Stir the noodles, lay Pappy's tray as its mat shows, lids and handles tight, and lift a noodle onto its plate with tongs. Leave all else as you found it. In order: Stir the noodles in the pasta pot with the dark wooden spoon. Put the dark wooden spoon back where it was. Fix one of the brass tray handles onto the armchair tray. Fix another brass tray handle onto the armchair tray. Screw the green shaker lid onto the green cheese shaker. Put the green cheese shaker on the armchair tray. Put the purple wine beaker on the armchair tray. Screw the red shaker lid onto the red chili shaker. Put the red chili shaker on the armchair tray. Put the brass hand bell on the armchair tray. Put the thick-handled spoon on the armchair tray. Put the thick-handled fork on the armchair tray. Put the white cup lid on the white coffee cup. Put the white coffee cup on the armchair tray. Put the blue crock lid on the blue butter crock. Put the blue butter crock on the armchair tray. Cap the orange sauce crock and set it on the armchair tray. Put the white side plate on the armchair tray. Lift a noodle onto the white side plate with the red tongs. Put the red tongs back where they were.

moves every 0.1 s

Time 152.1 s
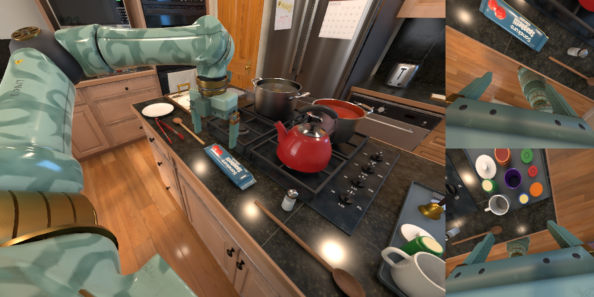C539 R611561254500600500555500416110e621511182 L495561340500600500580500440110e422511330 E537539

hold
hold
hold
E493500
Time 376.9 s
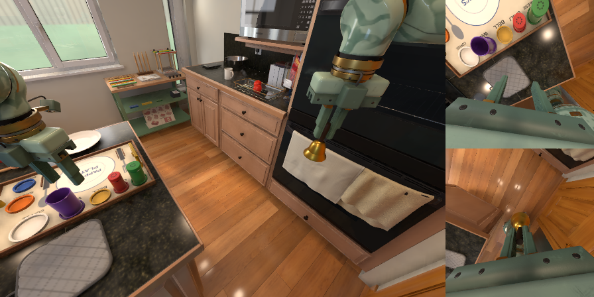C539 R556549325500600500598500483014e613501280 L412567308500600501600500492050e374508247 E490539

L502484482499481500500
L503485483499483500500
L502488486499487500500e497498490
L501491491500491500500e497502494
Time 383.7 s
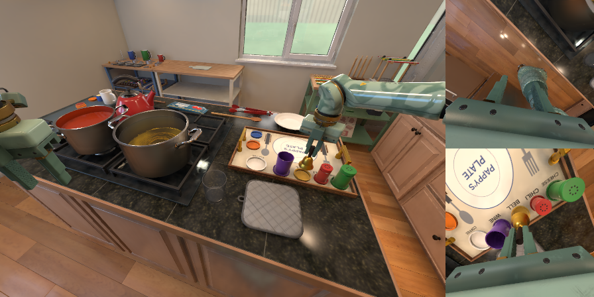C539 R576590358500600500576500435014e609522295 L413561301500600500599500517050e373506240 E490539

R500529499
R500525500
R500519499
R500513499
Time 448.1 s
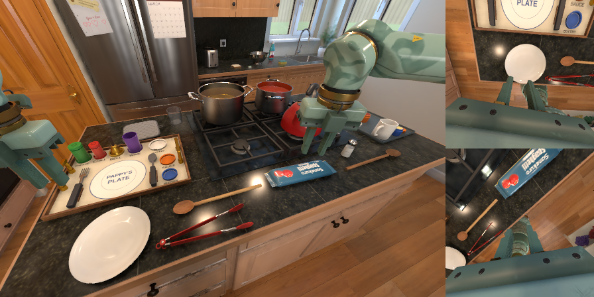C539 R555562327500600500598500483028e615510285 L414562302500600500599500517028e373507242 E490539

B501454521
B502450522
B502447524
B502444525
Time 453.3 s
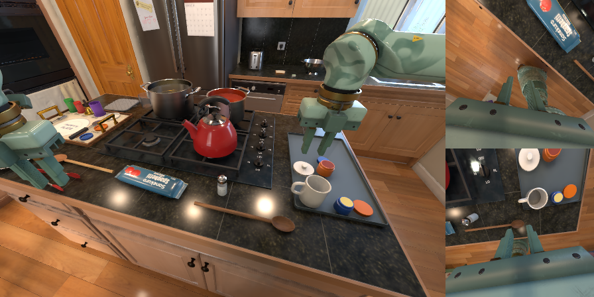C539 R555562327500600500598500483028e614510285 L414562302500600500599500517028e372507242 E490539

B491475508
B493480507
B494484506
B496488504
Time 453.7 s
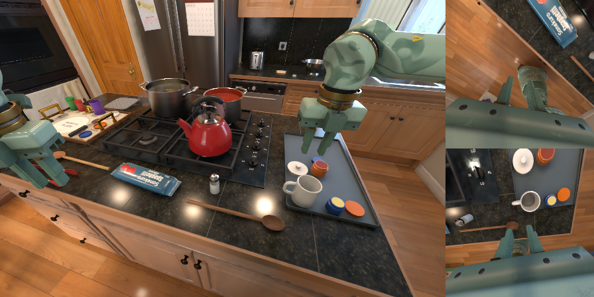C539 R555562327500600500598500483028e614510285 L414562302500600500598500517028e372507242 E490539

B497493502
hold
hold
hold
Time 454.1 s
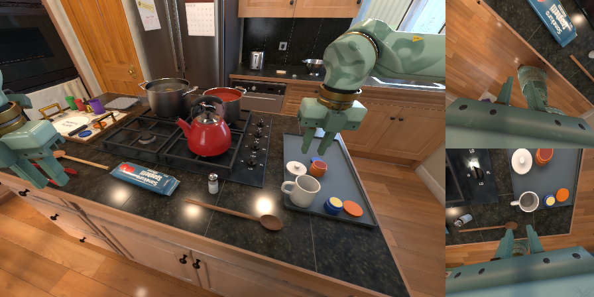C539 R555562327500600500598500483028e615510285 L414562302500600500599500517028e373507242 E490539

hold
hold
R504506506500504500510
R507514513500509500500
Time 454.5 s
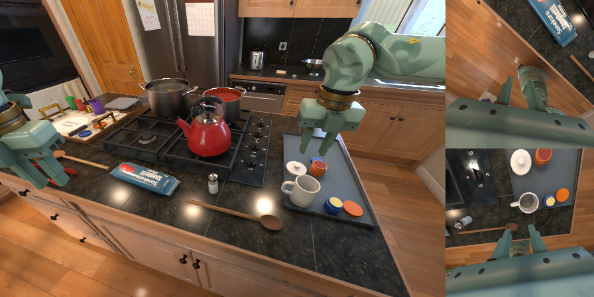C539 R556564329500600500598500479038e614510285 L414562302500600500599500517028e373507242 E490539

R511523521500513500500
R514528526500516500500
R515530528500518500500
R515530529501519500500
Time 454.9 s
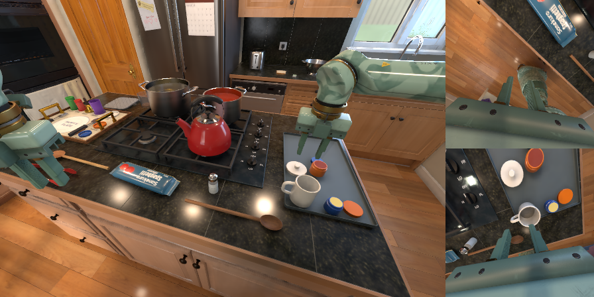C539 R562575339500600499590500456038e614515288 L414562302500600500599500517028e373507242 E490539

R515530529501518500500
R515530529501518500500
R515530529501518499500
R515530529501518499500
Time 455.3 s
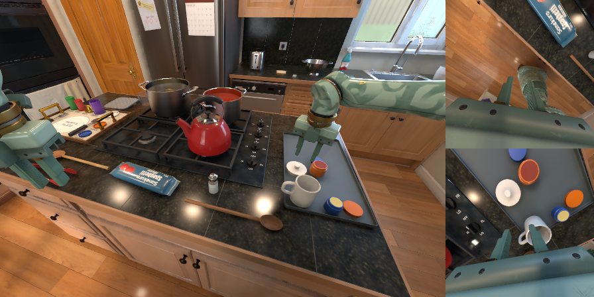C539 R568588352500600499575499434038e611521293 L414562302500600500599500517028e373507242 E490539

R514529529501518500500
R514529529501518500500
R514528527501517500500
R513525524501516500500
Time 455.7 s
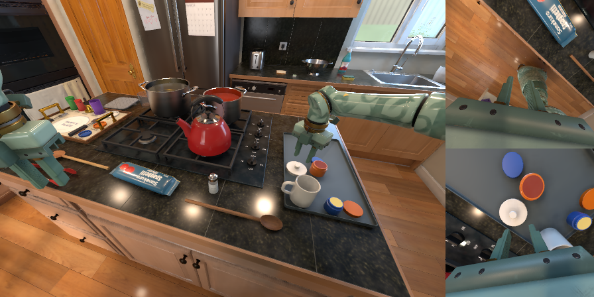C539 R573599362500600499559499419038e605528299 L414562302500600500599500517028e373507242 E490539

R509519519501512500500
R506512513501508500500
R502505506
R501501502
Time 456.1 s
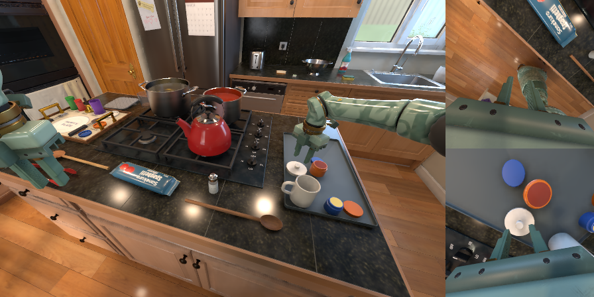C539 R576605368500600500548500412038e601532302 L414562302500600500599500517028e373507242 E490539

hold
hold
R499509499
R498519499
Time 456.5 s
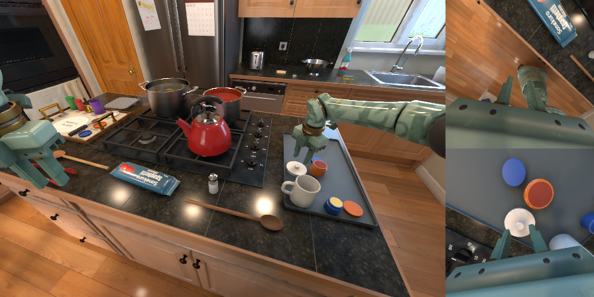C539 R576606368500600500548500412038e601533303 L414562302500600500599500517028e373507242 E490539

R498523499
R499520499
R500517499
R500514499
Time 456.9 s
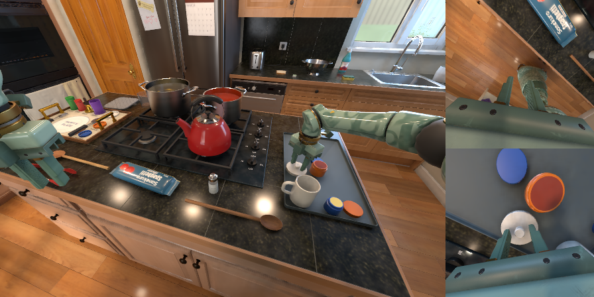C539 R575615368500600500548500412038e600538303 L414562302500600500599500517028e373507242 E490539

hold
R500502500
hold
R500500500500500500462
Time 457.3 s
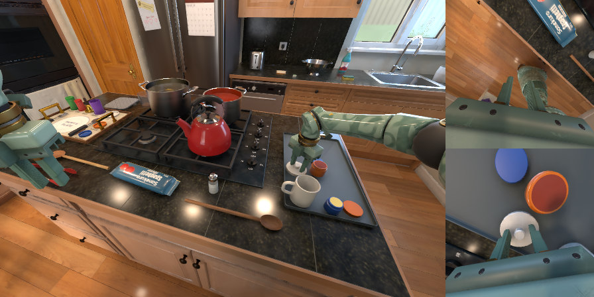C539 R575617368500600500548500412038e599539304 L414562302500600500599500517028e373507242 E490539

hold
hold
R501500499
hold
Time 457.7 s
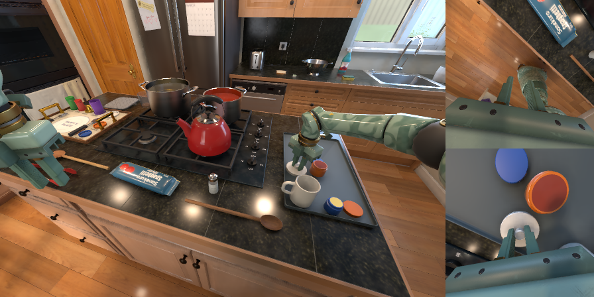C539 R575617368500600500548500412020e599539304 L414562302500600500599500517028e373507242 E490539

hold
hold
hold
R500489500
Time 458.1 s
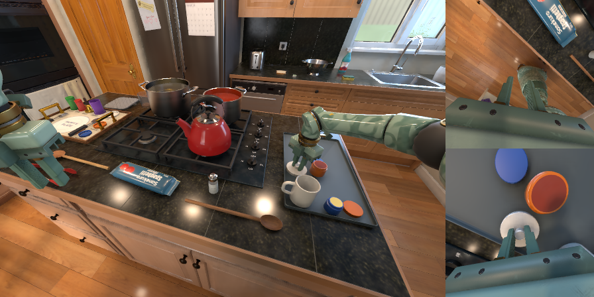C539 R576617368500600500548500412020e599539304 L414562302500600500599500517028e373507242 E490539

R500476500
R500461500
R499453497
R499451488
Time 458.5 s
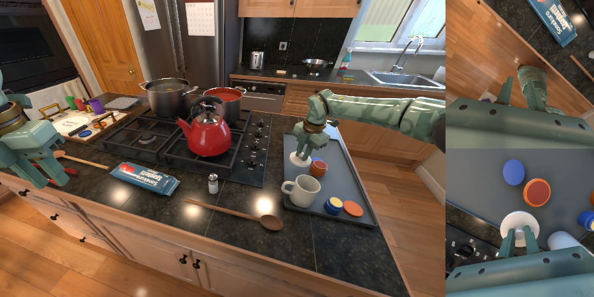C539 R575601367500600500548501412020e602532302 L414562302500600500599500517028e373507242 E490539

R499456475
R499469460
R499483451
R499493448
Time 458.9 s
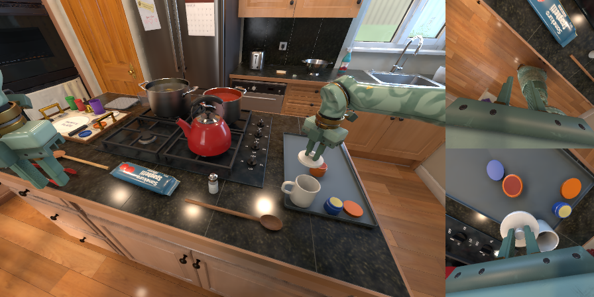C539 R575589351500600501548501412020e613524292 L414562302500600500599500517028e373507242 E490539

R498497451e525499472
R498499462
R499499474
R500500487
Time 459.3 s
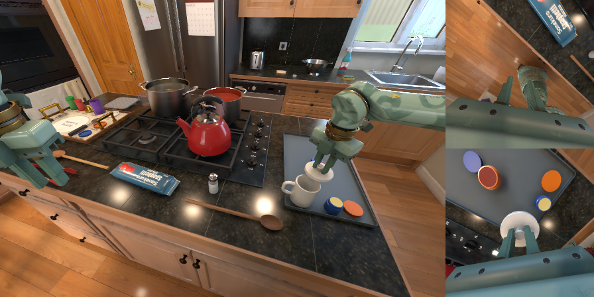C539 R575588337500600500548500412020e621524282 L414562302500600500598500517028e373507242 E490539

hold
R500500499
hold
R498500498
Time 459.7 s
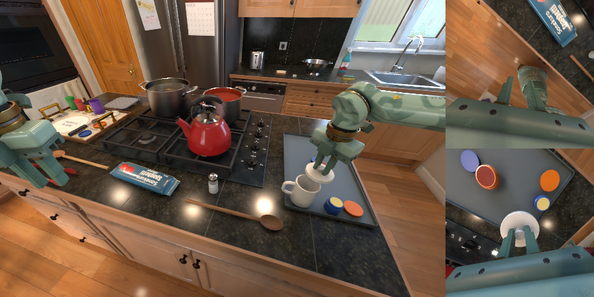C539 R575589336500600500548500412020e622525282 L414562302500600500599500517028e373507242 E490539

R491504495
R484508492
R483512491
R485513492
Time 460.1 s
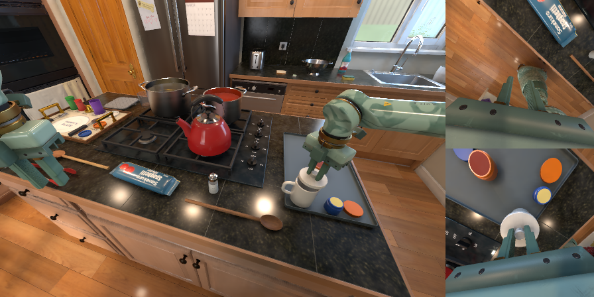C539 R570592334500600500548500412020e621525284 L414562302500600500599500517028e373507242 E490539

R491513495
R497510498
R500509499
R501507500
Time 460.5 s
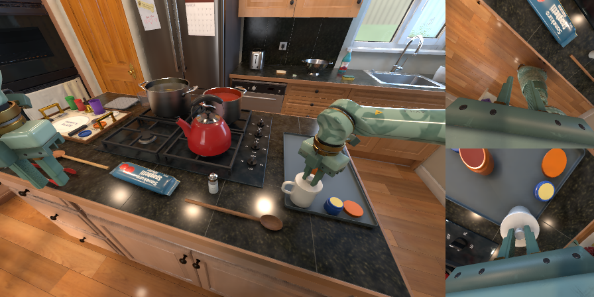C539 R567597332500600500548500412020e620527285 L414562302500600500599500517028e373507242 E490539

hold
hold
hold
R500503499
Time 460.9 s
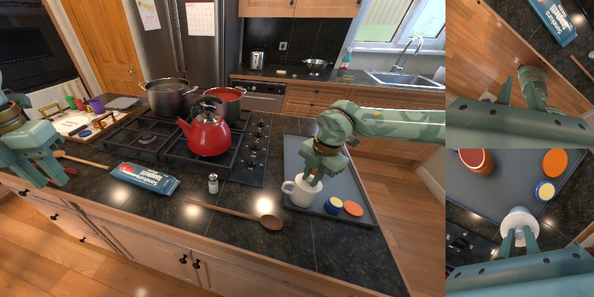C539 R567597333500600500548500412020e620527285 L414562302500600500599500517028e373507242 E490539

R500506499
R500508499
R501509499
R501511499
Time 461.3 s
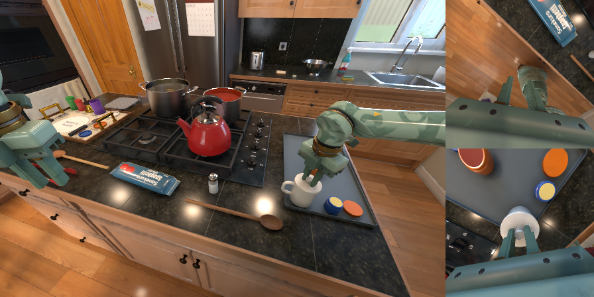C539 R567598333500600500548500412020e620528286 L414562302500600500599500517028e373507242 E490539

R501512499
hold
hold
R501503499
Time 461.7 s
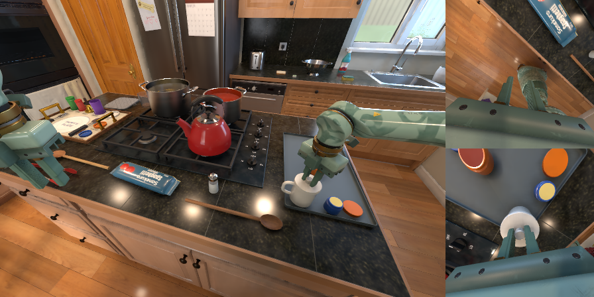C539 R567598333500600500548500412020e620528286 L414562302500600500599500517028e373507243 E490539

R501494499
R499485499500498500500
R497476498500495500500
R494474496500490500500
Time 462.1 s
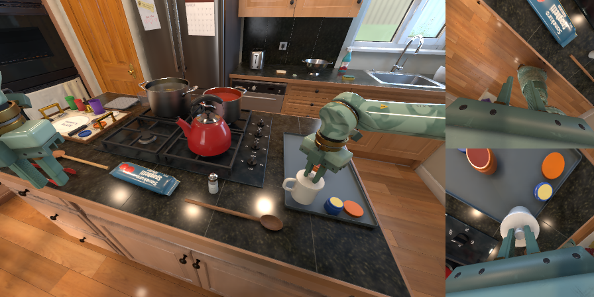C539 R567591332500600500552500415020e620526284 L414562302500600500598500517028e373507242 E490539

R492475496500485500500
R491476496500482500500
R491476496500481500500
R490476495500481500500e496487501
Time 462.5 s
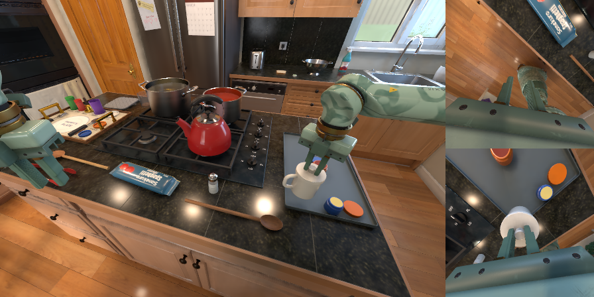C539 R563582330500600500573500431020e619522284 L414562302500600500599500517028e373507242 E490539

R490476494500481500500e496485500
R490476495500481500500
R491477495500481501500
R491477495500481501500
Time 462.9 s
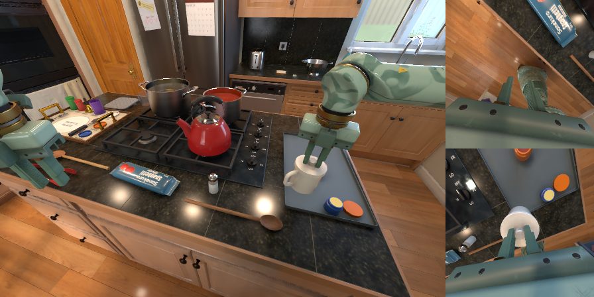C539 R559573328500600500589500454020e617516285 L414562302500600500599500517028e373507242 E490539

R491477494500481500500
R491477495500482500500
R491479496500484500500
R493484497500488500500
